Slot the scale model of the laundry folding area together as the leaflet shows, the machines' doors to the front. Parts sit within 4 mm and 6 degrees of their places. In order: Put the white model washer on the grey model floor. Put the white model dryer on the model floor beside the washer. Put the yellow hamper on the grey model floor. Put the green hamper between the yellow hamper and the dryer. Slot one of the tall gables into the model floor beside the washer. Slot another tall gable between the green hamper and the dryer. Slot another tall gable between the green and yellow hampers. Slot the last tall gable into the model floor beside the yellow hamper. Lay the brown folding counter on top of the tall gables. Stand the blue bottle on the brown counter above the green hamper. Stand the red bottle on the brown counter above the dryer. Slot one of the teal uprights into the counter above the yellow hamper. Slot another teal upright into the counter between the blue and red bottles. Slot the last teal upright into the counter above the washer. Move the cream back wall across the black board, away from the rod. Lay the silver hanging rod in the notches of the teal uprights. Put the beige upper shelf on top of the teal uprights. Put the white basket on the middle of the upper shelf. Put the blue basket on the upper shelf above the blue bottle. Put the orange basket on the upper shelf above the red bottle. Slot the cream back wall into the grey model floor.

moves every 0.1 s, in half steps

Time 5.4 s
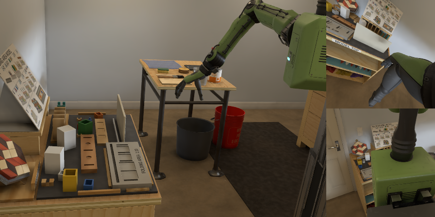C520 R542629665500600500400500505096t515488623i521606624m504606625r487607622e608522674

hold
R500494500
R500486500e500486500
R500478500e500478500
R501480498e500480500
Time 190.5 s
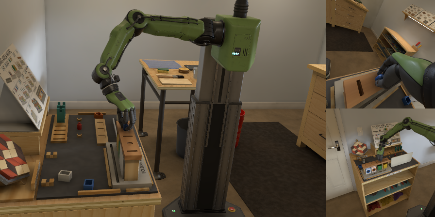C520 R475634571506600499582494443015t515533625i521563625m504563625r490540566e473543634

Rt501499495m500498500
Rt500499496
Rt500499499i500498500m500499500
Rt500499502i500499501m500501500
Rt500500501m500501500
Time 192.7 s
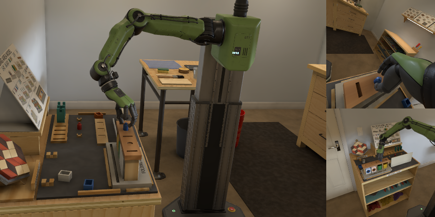C520 R475630571510600500583492444032t515524624i523570625m506571625r490540566e473542633

hold
hold
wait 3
R496470499503496493500t500498500i501502500m500501500
R486448504504496485500
R458462523506504487500
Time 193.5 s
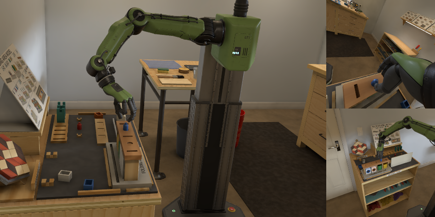C520 R473623571515599502583488445034t515522624i524572625m506572625r490540566e473541633

R433500549506516489500i500501500
R417526562507522495500
R416536566504524498500
R419538566504524501500
R425536568503526503500
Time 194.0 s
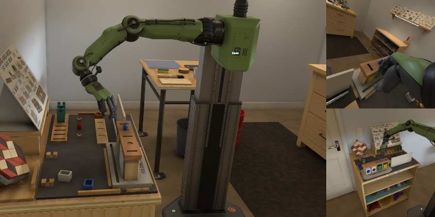C520 R452630587519598502570488429035t515522624i524572625m506572625r490540566e469550643

R428536570503526505500
R428534573503526505500
R430536577505526507500
R432534579504526508500
R435534581504526508500
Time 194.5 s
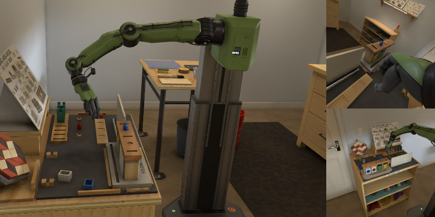C520 R434639606514599501552493415035t515522624i524572625m506572625r490540566e467559654

R438534581502526510500
R441534583502526510500
R442534585501526511500
R447538585503528512500
R452542579503526512500
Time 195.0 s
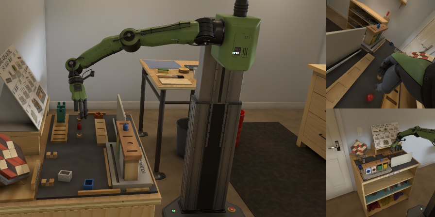C520 R419648628505600501530499405035t515522624i524572625m506572625r490540566e467567666

R468538556501520511500
R483530530500512510500
R495516509
hold
R500500500500500500500
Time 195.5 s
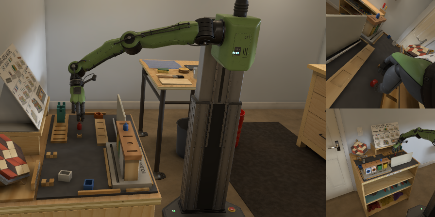C520 R416654634500600500523500403035t515522624i524572625m506572625r490540566e467571671

hold
R500500500
R501510498e500512500
R501526498e500528500
R500542500e500542500
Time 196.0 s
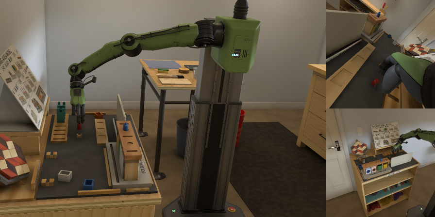C520 R416657634500600500523500403035t515522624i524572625m506572625r490540566e467573671

R497546500e500546500
R497540500e500542500
R500524500e500526500
hold
hold
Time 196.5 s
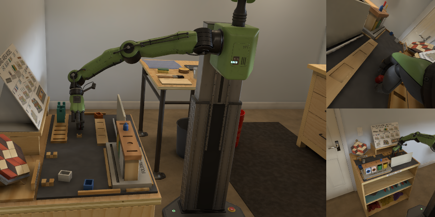C520 R415664634500600500523500403035t515522624i524572625m506572625r490540566e467581670

hold
hold
R500500500
Rt501509501i497491500m498490500
hold
Rt501508500i498492500
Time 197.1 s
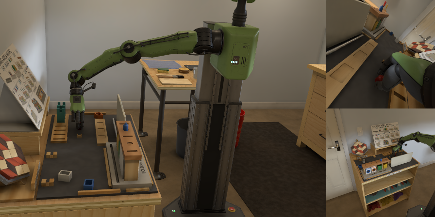C520 R416664634500600500523500403022t515528625i521566626m504564626r490540566e467581670

hold
hold
hold
hold
hold
Rm500499499
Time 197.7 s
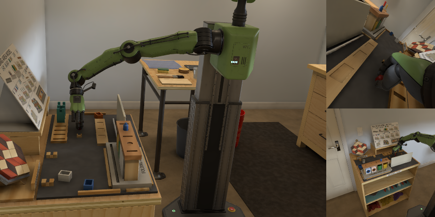C520 R416664634500600500523500403016t516531624i521562626m504562626r490540566e467581670

Rt499501500
hold
hold
Rt499502500
hold
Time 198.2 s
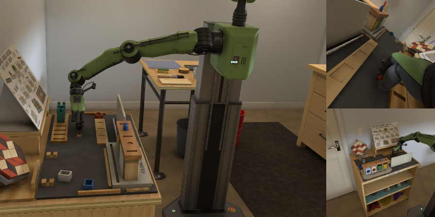C520 R416664634500600500523500403016t515531625i521562626m504562625r490540566e467581670

Rm500500501
hold
Rt500501499
R500496500
R500486500e500486500
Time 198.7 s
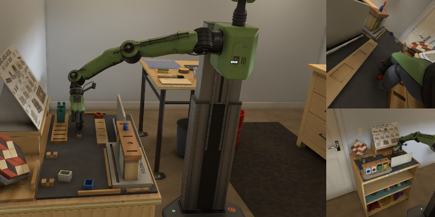C520 R416664634500600500523500403016t515532624i521562626m504563626r490540566e467581670

R500474500e500472500
R503470500e500468500
R503482500e500480500
R502494501e500494500
hold
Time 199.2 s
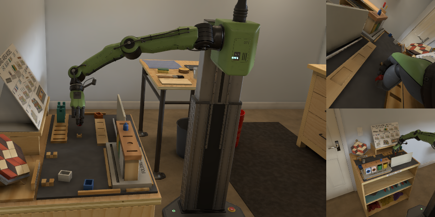C520 R416659634500600500523500403016t515532624i521562626m504563626r490540566e467576670

hold
hold
R511490470501498496500
R522482441501498493500
R530474414503496490500
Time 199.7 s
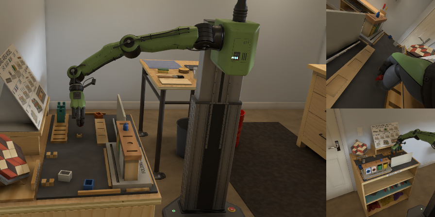C520 R418657626504600501524500403016t515532624i521562626m504563626r490540566e467574668

R535470405503498490500
R542466400503498490500
R546466401502498488500
R548466402502498491500
R549466404502498491500
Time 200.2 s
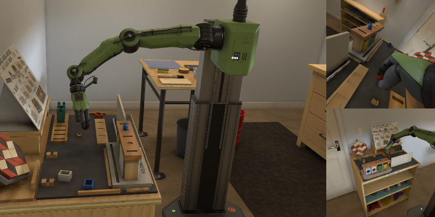C520 R430649601513599504526501403016t515532624i521562626m504563626r490540566e467566656

R551466405503498493500
R555466409502500494500
R557464410502500494500
R560462412
R565464413503502497500
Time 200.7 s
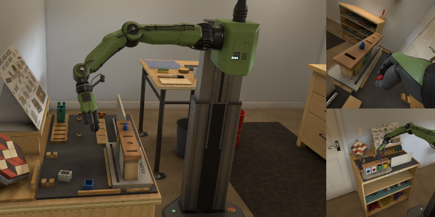C520 R445640578517598507527502404016t515532624i521562626m504563626r490540566e469557643

R566464415
R569462417501502498500
R571460421501502498500
R574462424500504500500
R574462426499504502500
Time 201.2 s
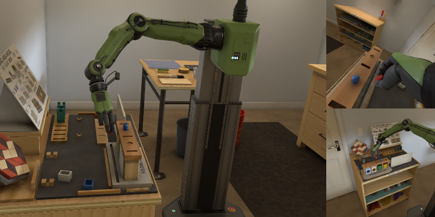C520 R463630557518598508524503403016t515532624i521562626m504563626r490540566e474546631

R578460429499504502500
R578462432499506504500
R576482438501508508500
R568504447502510514500
R543522468502510514500
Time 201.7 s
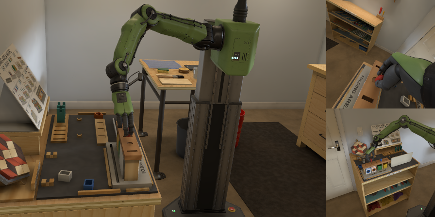C520 R481626542511599508518506402016t515532624i521562626m504563626r490540566e484536619

R518528487501506511500
R503520500
hold
R499500502500500500500
hold
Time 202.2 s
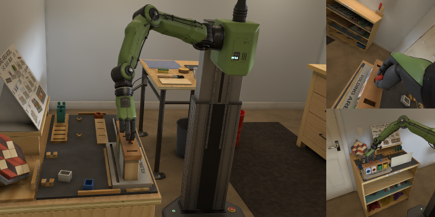C520 R482629541508599508515507401016t515532624i521562626m504563626r490540566e486536616

hold
R502506501499504502500
R500512503499506502500
R500512503499506502500
R500508500499504502500
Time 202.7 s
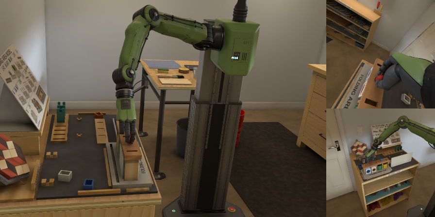C520 R482631541507599507512506401016t515532624i521562626m504563626r490540566e486536616

R500506500500504500500
R500506500502504501500
R500504497
R500502497499502502500
R498500496499504502500
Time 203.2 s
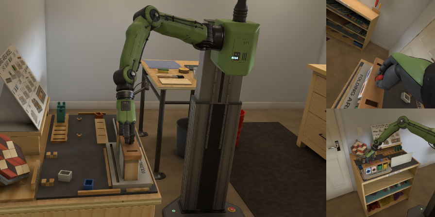C520 R482633541507600507509507401015t515532624i521562626m504563626r490540566e487536615

hold
R500502500497500503500
R503504503493498505500
R503504505489498507500
R502504507488496508500
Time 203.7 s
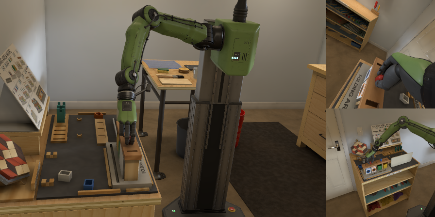C520 R482633541503600502509502400015t515532624i521562626m504563626r490540566e486536617

R502502507491498505500
hold
hold
hold
R500500500t500499500
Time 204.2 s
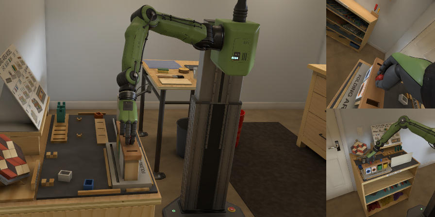C520 R482634541501600499510499401015t515532624i521562626m504563626r490540566e484537619

Rt500499500
Ri500501500m500501500
Rt500498500i500503500m500503500
Rt500497500i500504500m500504500
Rt500493500i501507500m500508500
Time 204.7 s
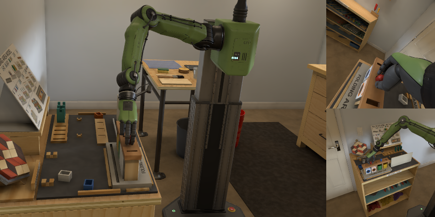C520 R482634541501600499510499401022t515529624i521566626m504566626r490540566e484537619

Rm501506499
Ri502504500m502503499
hold
Rt500499500i501500500
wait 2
R500494500
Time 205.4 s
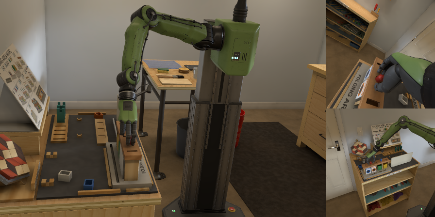C520 R482634541501600499510499401032t515523624i523570626m506571625r490540566e484537619

R500482500e501482498
R502466501e500466500
R502454501e500456500
R502456501e500454500
R502468501e500466500
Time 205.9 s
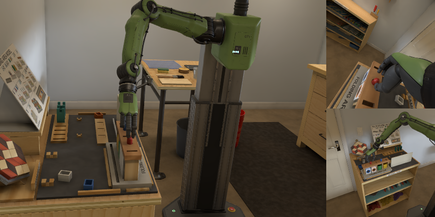C520 R482625541501600499510499401032t515523624i523570626m506571625r490540566e484528619

R502486501e500484500
hold
hold
hold
hold
B500500501
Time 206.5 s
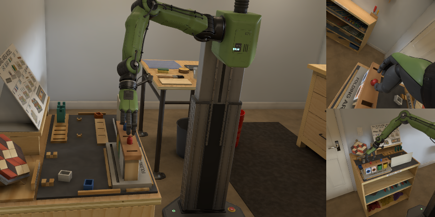C520 R482624542501600499510499401032t515523624i523570626m506571625r490540566e484526619

B498500508
B494500521
B489500536
R504498501 B485499549
B482499560
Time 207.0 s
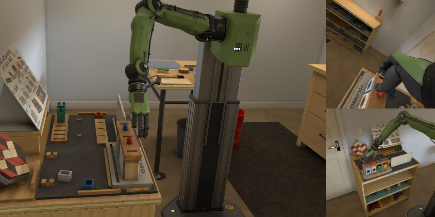C520 R495624536502600499519499402032t515523624i523570626m506571625r490540566e490526613

R506498499 B480499569
B478498575
R501500498499498502500 B477498579
B477498579
R502498501500500500500 B477498576
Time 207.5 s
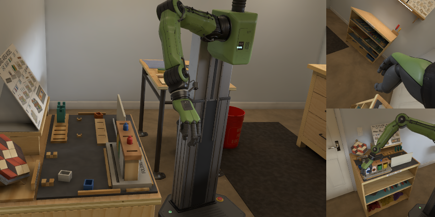C520 R537624527501600499545499411032t515523624i523570626m506571625r490540566e512526600

B478498573
B481499565
R497500500 B484499555
B487499543
B491499531
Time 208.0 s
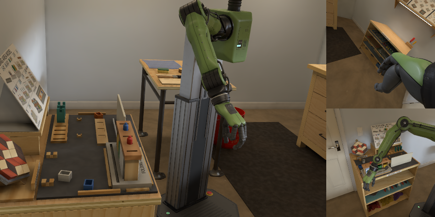C520 R572624529501600500563499422032t515523624i523570626m506571625r490540566e531526595

R497500500 B495500516
R496500499 B498500501
B497500486
B494500471
R496500502 B490500456
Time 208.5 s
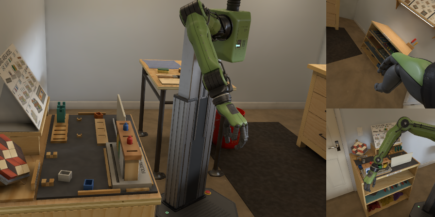C520 R571624530501600500563499423032t515523624i523570626m506571625r490540566e528526597

R492498504 B488500444
B486501434
B484501426
R500500500 B482501422
B482501421
